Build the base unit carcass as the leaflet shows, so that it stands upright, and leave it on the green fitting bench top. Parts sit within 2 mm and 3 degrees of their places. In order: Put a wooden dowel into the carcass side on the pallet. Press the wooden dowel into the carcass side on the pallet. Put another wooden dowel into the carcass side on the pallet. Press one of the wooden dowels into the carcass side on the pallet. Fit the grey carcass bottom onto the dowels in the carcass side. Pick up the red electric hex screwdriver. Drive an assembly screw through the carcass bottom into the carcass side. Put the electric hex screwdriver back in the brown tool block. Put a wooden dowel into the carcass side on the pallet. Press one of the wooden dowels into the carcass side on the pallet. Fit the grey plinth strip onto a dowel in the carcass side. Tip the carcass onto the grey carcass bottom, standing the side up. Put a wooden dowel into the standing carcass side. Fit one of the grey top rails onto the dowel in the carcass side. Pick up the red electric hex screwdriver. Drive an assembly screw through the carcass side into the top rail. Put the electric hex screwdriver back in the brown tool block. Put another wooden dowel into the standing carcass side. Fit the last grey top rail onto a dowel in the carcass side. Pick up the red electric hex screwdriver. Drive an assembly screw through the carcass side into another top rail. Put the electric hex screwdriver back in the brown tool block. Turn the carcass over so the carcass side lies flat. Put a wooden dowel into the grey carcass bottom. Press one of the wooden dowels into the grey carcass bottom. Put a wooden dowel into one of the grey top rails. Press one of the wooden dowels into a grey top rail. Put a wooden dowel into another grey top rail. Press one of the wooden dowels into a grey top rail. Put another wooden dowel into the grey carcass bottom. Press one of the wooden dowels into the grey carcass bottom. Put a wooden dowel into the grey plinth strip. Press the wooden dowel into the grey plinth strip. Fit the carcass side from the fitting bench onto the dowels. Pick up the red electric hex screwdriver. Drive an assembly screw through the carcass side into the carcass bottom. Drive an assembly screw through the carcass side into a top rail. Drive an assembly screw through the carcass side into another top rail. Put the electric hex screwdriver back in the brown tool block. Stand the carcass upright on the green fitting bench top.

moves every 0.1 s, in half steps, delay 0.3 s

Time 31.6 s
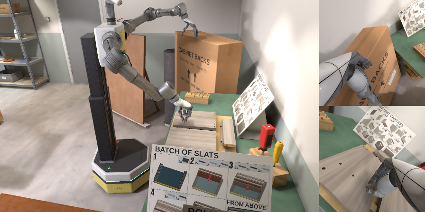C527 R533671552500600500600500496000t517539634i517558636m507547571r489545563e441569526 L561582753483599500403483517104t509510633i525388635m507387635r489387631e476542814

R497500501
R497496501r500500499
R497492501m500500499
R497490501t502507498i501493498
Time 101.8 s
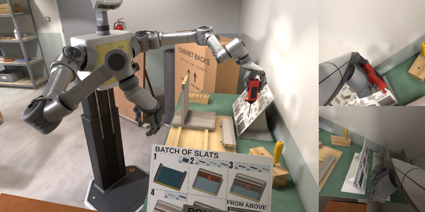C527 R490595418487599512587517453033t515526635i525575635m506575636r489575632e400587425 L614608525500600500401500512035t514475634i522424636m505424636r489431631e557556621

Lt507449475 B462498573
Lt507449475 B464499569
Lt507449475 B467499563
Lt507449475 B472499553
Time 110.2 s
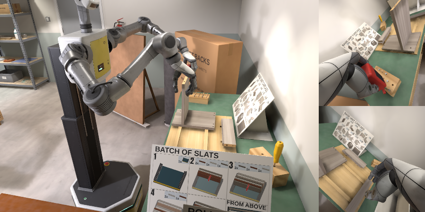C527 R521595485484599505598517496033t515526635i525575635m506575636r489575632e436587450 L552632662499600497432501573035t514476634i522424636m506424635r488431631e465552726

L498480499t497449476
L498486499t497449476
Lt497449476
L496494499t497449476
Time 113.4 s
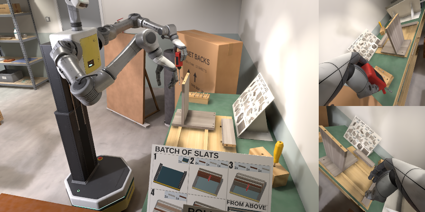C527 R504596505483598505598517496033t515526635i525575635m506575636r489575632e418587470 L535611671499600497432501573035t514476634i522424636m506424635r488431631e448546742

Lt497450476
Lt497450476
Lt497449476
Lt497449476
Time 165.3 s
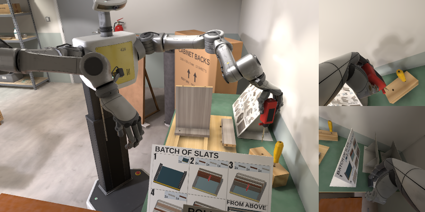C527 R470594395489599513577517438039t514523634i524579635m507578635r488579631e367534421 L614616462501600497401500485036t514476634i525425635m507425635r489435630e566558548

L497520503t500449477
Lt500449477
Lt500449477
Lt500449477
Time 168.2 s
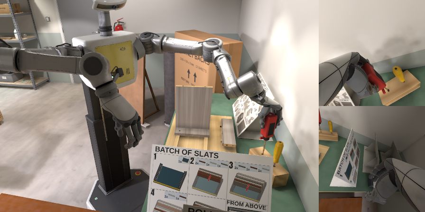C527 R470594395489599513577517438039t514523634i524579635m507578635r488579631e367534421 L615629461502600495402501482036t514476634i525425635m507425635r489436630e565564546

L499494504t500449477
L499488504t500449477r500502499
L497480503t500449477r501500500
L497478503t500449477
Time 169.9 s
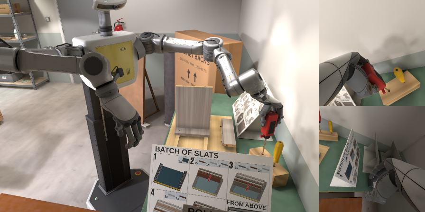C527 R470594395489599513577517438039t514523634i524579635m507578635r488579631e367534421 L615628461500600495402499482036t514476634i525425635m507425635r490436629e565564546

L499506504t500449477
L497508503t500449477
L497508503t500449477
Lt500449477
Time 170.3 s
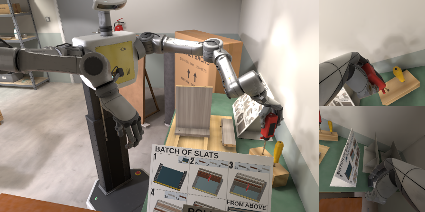C527 R470594395489599513577517438039t514523634i524579635m507578635r488579631e367534421 L615630461500600495402499482036t514476634i525425635m507425635r490436629e565565546

L499498504t500449477
Lt500449477
Lt500449477
Lt500449477
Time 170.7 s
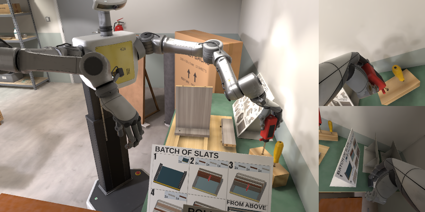C527 R470594395489599513577517438039t514523634i524579635m507578635r488579631e367534421 L615632461500600495402499482036t514476634i525425635m507425635r490436629e565566546

L499512504t500449477
L499534504t500449477
L497544503t500449477
L499538504t500449477e490522481
L499528504t500449477
L497518503t500449477
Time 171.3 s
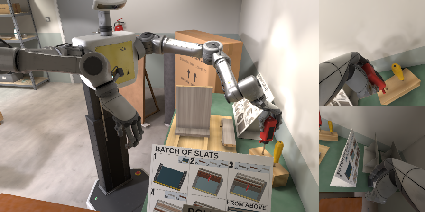C527 R470594395489599513577517438039t514523634i524579635m507578635r488579631e367534421 L615637461500600495402499482036t514476634i525425635m507425635r490436629e565570545

L498508506t500449477
L499500504t500449477
Lt500449477
Lt500449477
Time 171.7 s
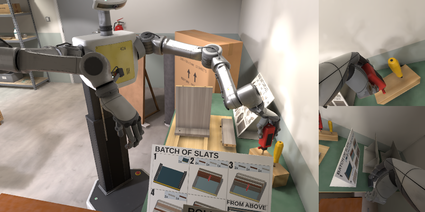C527 R470594395489599513577517438039t514523634i524579635m507578635r488579631e367534421 L615644461500600495402499482036t514476634i525425635m507425635r490436629e564572544

L499496504t501454481i496532487m499516494
Lt498477494i498515496m499507498r500501500
Lt500501500i502500500m501500500r500499500
L499496504i503500500m501499500
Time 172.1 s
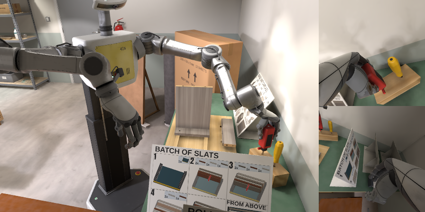C527 R470594395489599513577517438039t514523634i524579635m507578635r488579631e367534421 L615644461500600495402499482036t514476634i525425635m507425635r490436629e564572544

Li502499500r500498500
Lt500499500i500499500m499499500
Lt500500499i501498500m499499500r500497500
Lt499504499i500495500m499495500r501492500
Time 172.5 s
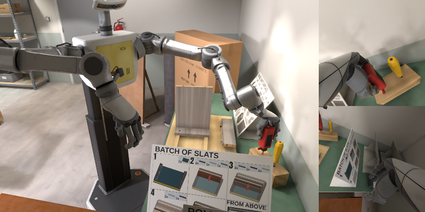C527 R470594395489599513577517438039t514523634i524579635m507578635r488579631e367534421 L615644461500600495402499482040t514479634i525423635m508423635r489435629e564573544

Lt499507500i500492500m500490500r500484501
Lt499508500i500490500m500489500r500484502
Lt499507500i500489500m500489500r499483501
Lt499506500i500491500m500492500r499487501
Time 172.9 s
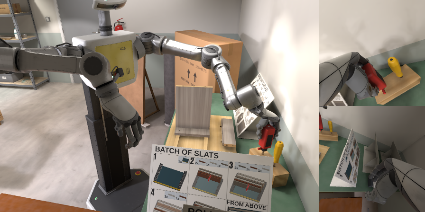C527 R470594395489599513577517438039t514523634i524579635m507578635r488579631e367534421 L615644461500600495402499482049t513483633i525418636m507418635r490426630e564572544

Li500495500m500496500
Li500499500m500499500
Lm500501500
hold
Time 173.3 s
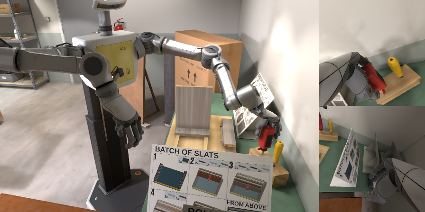C527 R470594395489599513577517438039t514523634i524579635m507578635r488579631e367534421 L615644461500600495402499482068t512491634i525406636m507406635r489408632e564572544

hold
Rt500499500
Rt499495501i499506502m499494497r500498499
Rt497484502i497518502m499477482r499482490
Rt496474500i495527500m499472464r500468472
Rt496473498i494526497m501479456r501469452
Ri494516497m501491465r502484452
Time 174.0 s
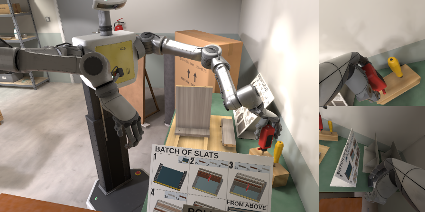C527 R470594395489599513577517438044t513517635i523587637m506569630r488574629e367534421 L615644461500600495402499482068t512491634i525407636m507407635r489407632e564572544

Rt499491498i497506498m501497485r501497471
Rm500498493
Rm500500496r500500497
Rt501504501i500499501m500500497 L499490504
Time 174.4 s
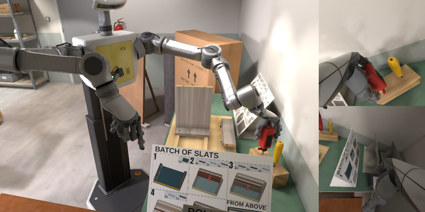C527 R470594395489599513577517438072t509491633i516611635m506547584r489544574e367534421 L615644461500600495402499482068t512491634i525407636m507407635r489407632e564572544

R499494504t501508501i499496500 L499466504
R499490504t502511501i500492500 L499442504
Rt502511500i500490500 L499428504
Rt502510500i500490500 L496424505
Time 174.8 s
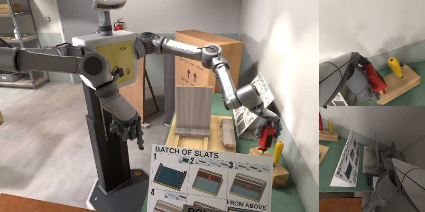C527 R470594395489599513577517438067t509494634i516607636m506547581r489544571e367533421 L615641461500600495402499482068t512491634i525407636m507407635r489407632e564571545

Rt502510500i500490500 L490428509501508503500e508456507
Rt502510500i500490500 L483434517503518503500
Rt502510500i500489500 L469446529502532505500
Rt502510500i500489500 L459456540502542505500
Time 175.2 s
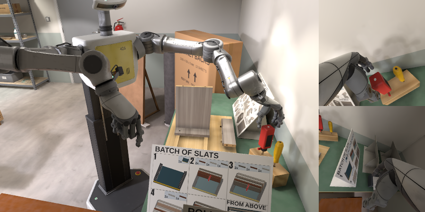C527 R470593395489599513577517438047t511507634i516594636m506547581r489544571e367534421 L614625461500600495401499484068t512491634i525407636m507407635r489407632e566562548

Rt502509500i500489500 L455460545504548506500
Rt501508500i500489500 L453460544505548508500
Rt501507500i500489500 L452460541505548508500
Rt501507500i500489500 L453460540503548508500e507468565
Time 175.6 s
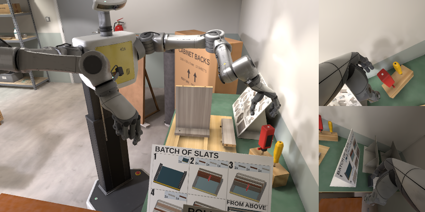C527 R470593395489599513577517438028t513520634i516581636m506547580r489544571e367534421 L606615469496600498401497514068t512491634i525407636m507407635r489407632e572554563

Rt502509500i500494500 L453460540503548508500e503464559
Rt500501500i500497499 L454460542505548508500e501472554
Rt501515496i502482494m500500498r500500498 L452458541505548508500e499478553
Rt500501500i500498500m500501500r500499500 L452458541503548508500e496476548
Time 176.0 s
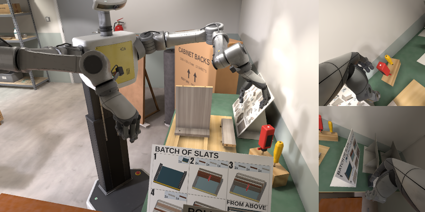C527 R470593395489599513577517438013t515528634i517569636m507547580r489544571e367534421 L595607477492600503412492548068t512491634i525407636m507407635r489407632e573546579

Rt500502500r500500501 L452454541503548508500
Ri499505502m500500501r500500501 L458444537503544508500
Rt501516495i502486494m500500498r500501498 L468424526503532508500
Rt500500501i500502500m500499500r500500499 L481416516502518505500
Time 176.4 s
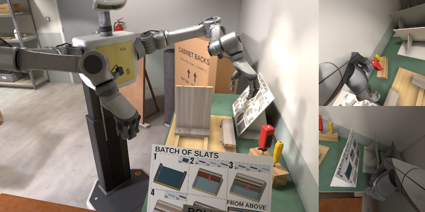C527 R470593395489599513577517438005t516534633i517563635m507547580r489543571e367534421 L585597486490599510436486575068t512491634i525407636m507407635r489407632e572541592

Rt500498501r500500501 L491432507501508503500
Rm500500501 L497454501
Ri499504501r500500501 L498478499
L497494501
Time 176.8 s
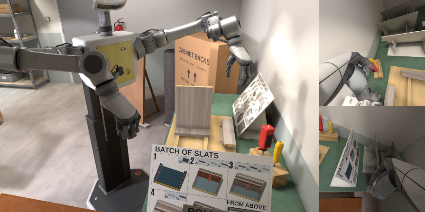C527 R470593395489599513577517438002t516537634i517562634m507547580r489543571e367534421 L580582490489599513449484585068t512491634i525407636m507407635r489407632e570534596

hold
hold
B499501501
B497505505
B492511511
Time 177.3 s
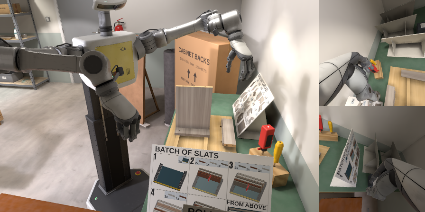C527 R470593395489599513577517438006t516534634i517566635m507547580r489544572e367534421 L580579490489598513449483585068t512491634i525407636m507407635r489407632e570534595

B486518518
B481525524
B476532531
B471537537
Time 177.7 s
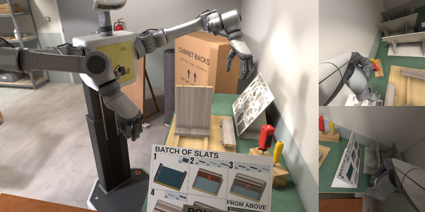C527 R475594399489599513578517440006t516534634i517566635m507547580r489544572e373534425 L583579497489598513447483583068t512491634i525407636m507407635r489407632e570533606

B468541541
B465546546
B461549549
B459551552
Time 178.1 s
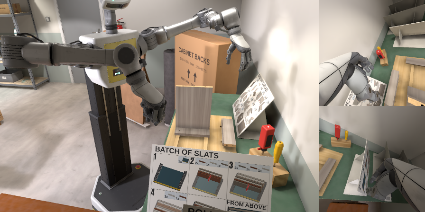C527 R495593426488599512584517448006t516534634i517566635m507547580r489544572e392534441 L593579534487598512439483578068t512491634i525407636m507407635r489407632e569533642

L497496507 B458553554
B457554555
B457554554
B459552553
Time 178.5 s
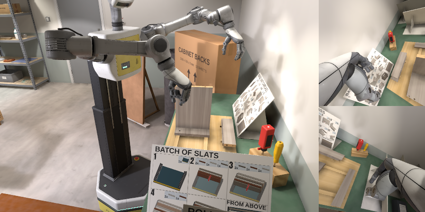C527 R520593466486599510591517462006t516534634i517566635m507547580r489544572e417534466 L600579588485598510428483567068t512491634i525407636m507407635r489407632e559533693

B460550551
B462547548
B466543543
B470538539
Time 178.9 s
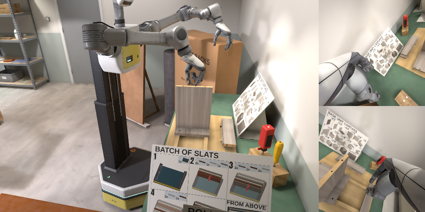C527 R540593515484599507596517477006t516534634i517566635m507547580r489544572e438534496 L598579648484599507418483554068t512491634i525407636m507407635r489407632e541533743

B475533533
B479528527
B484522521
B489514515
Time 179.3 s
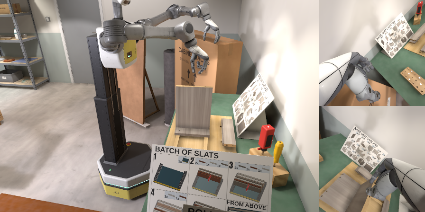C527 R549593554484599505598517490006t516534634i517566635m507547580r489544572e450534521 L590579694483599504412483544068t512491634i525407636m507407635r489407632e523534778

B495507508
hold
hold
hold
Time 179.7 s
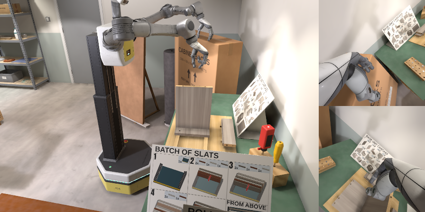C527 R552593572484599504599517496006t516534634i517566635m507547580r489544572e454534531 L584579714483599503409483538068t512491634i525407636m507407635r489407632e514534791

hold
hold
R499514525
R503536546499498497500
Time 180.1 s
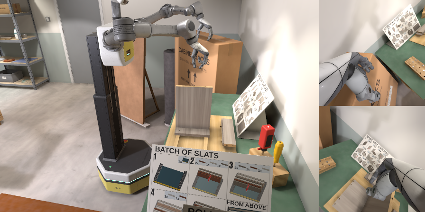C527 R552594570483599504598517496006t516534634i517566635m507547580r489544572e454534531 L585579712483598504409483538068t512491634i525407636m507407635r489407632e514534791

R508552561500496496500
R511560571500496496500
R509564576500496496500
R507562582498496493500
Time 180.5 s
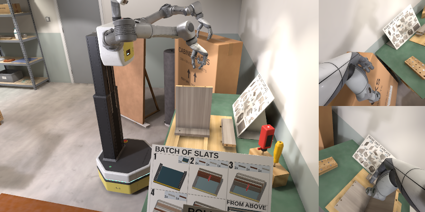C527 R553598578485599503599515497006t516534634i517566635m507547580r489543572e459537532 L584579713483599504409483538068t512491634i525407636m507407635r489407632e514534791

R507562582498496493500e557542524
R508564580500496494500e558542529
R508564580500494494500
R508566578500494494500
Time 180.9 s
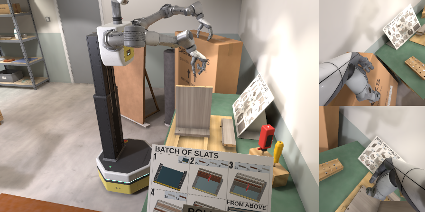C527 R555613595488599502599512500006t516534634i517566635m507547580r489543572e470545536 L585579713483598504409483538068t512491634i525407636m507407635r489407632e514533791

R509564576500496494500
R508566578500496494500
R508564578500496494500
R508564578500496496500e550560554
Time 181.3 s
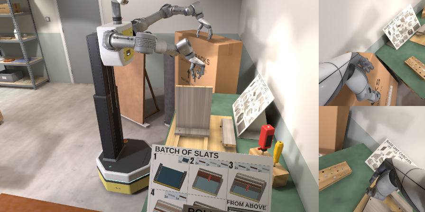C527 R558627612492600501600508503006t516534634i517566635m507547580r489543572e482557543 L585579713483598504409483538068t512491634i525407636m507407635r489407632e514534791

R508564578500496496500e547556557
R508564578498496493500e543564562
R507564576498496493500e537566564
R507562571500496494500e530562561
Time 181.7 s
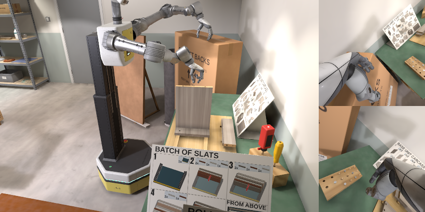C527 R561642630495600500600505507006t516534634i517566635m507547580r489543572e493570555 L585579713483599504409483538068t512491634i525407636m507407635r489407632e514534791

R506560556e519558550
R503556536500498496500e509550538
R500548517e501542524
R499536504e498530512
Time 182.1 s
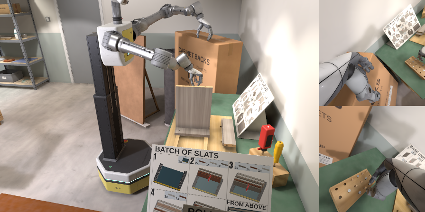C527 R563656647498600500600502510006t516534634i517566635m507547580r489543572e499583567 L585579713483598504409483538068t512491634i525407636m507407635r489407632e514534791

R497520497
hold
hold
hold
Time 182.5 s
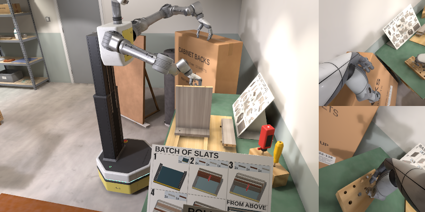C527 R563666650500600499599500510006t516534634i517566635m507547580r489543572e499590571 L585579713483598504409483538068t512491634i525407636m507407635r489407632e514534791

hold
hold
R499498497
hold
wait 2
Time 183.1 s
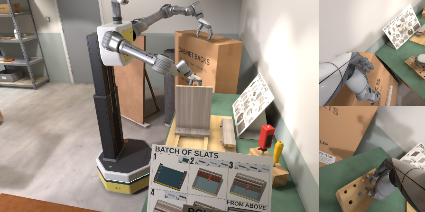C527 R563666650500600499599500510006t516534634i517566635m507547580r489543572e499590571 L585579713483598504409483538068t512491634i525407636m507407635r489407632e514534791

R499510497
R498522495
R498524495
R498520495
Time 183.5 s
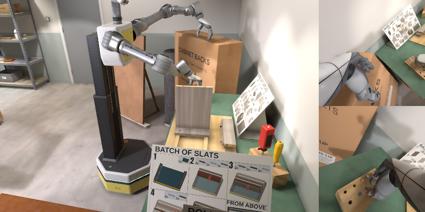C527 R564667650500600499599500510006t516534634i517566635m507547580r489543572e499590571 L585579713483598504409483538068t512491634i525407636m507407635r489407632e514534791

R497510497
hold
hold
Rt500503500i500498500
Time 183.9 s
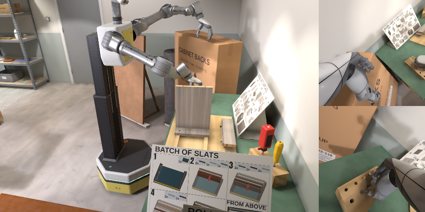C527 R564672649500600499599500510006t516534634i517566635m507547580r489543572e498593571 L585579713483598504409483538068t512491634i525407636m507407635r489407632e514534791

Rt500504500i500496500
hold
Rt500504500i500496500
Ri500496500
Rt500503500i500496500
Rt500501500i500499500
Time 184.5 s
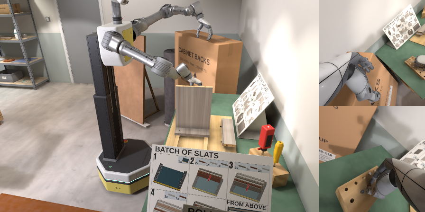C527 R564672649500600499599500510001t516538634i517562635m507547580r489543572e498594571 L585579713483598504409483538068t512491634i525407636m507407635r489407632e514534791

Rt500505498i501495498m500500498r500500498
Rt500507498i501494498m500500496r500500497
Rt500508498i501493498r500500497
Rt500507498m500500497r500500497
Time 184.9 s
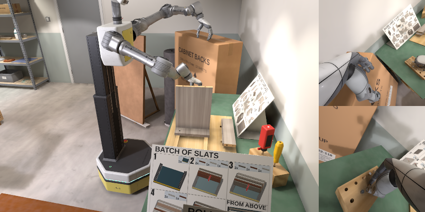C527 R564672649500600499599500510000t517539634i517561636m507547580r489543572e498593571 L585579713483598504409483538068t512491634i525407636m507407635r489407632e514534791

Rt500507498m500500497r500500497
Rt500507498m500500497r500500497
Rt500506498m500500497r500500497
Rt500506498m500500497r500501497
